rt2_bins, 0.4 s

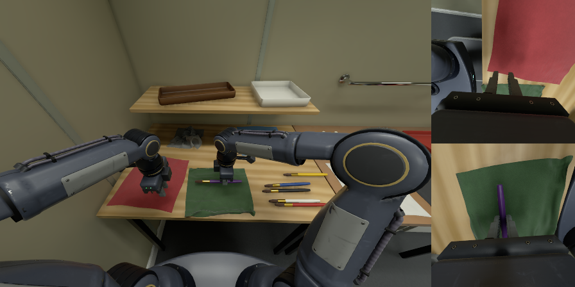R 399 -38 30, 0 0 -100, -100 0 0, 14. L 327 188 80, 0 0 -100, 100 0 0, 21. Base. Head 0 42. Camera 55 0 550, 74 0 -67, 0 -100 0

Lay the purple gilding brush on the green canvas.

0 123 129 121 128 128 128 232 128 128 128 128 128 128 206 128 128 128 128 128
